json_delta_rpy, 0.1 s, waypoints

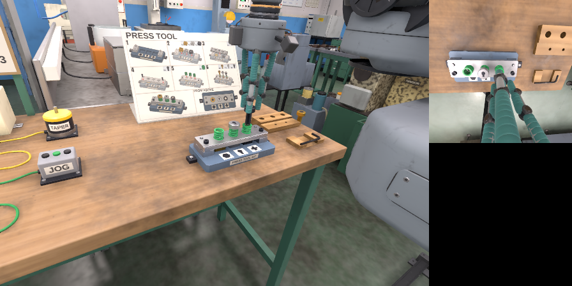R 489 31 132, 0 0 -100, 71 -70 1, 28. Camera 49 396 335, 74 -45 -50, -48 -87 7

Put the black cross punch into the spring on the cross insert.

{"arm": {"position": {"x": 0.2, "y": 0.3, "z": -6.7}, "rotation": {"roll": 0.1, "pitch": -0.1, "yaw": -0.7}, "grip": 0.16}}
